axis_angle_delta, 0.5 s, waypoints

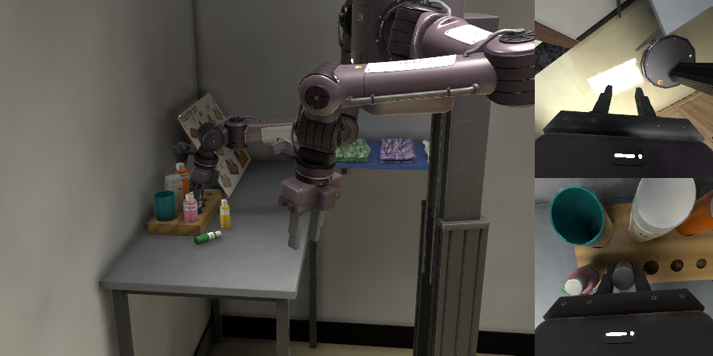R 530 -288 59, 25 -6 -97, -22 -97 0, 31. L 306 360 233, 11 -13 -98, -76 -65 0, 41. Base. Camera 440 1358 688, -7 -94 -32, -100 8 -2

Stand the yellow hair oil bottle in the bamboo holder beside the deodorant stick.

right position: 0.0 0.0 0.0; gripper: 4.6
left position: 0.0 0.0 0.0
base: 0.0 0.0 0.0
